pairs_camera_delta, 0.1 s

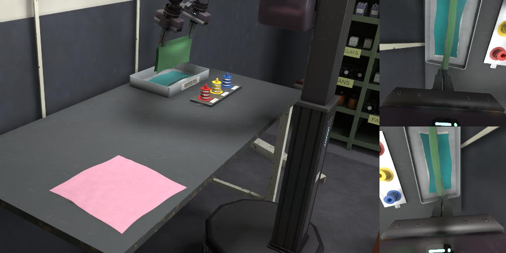R 1 -406 1946, -30 80 52, -80 -51 32, 3. L -110 -339 1777, -29 80 52, 80 50 -32, 2. Base. Camera 671, 8 -90 -43

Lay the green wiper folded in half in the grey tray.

R: position x=-13 y=-6 z=+12 rotation rx=+0.4 ry=-0.2 rz=+0.5 grip=+2 | L: position x=-13 y=-5 z=+12 rotation rx=+0.8 ry=-0.4 rz=+1.0 grip=-2 | base forward=+0 left=+0 turn_left=+0.0
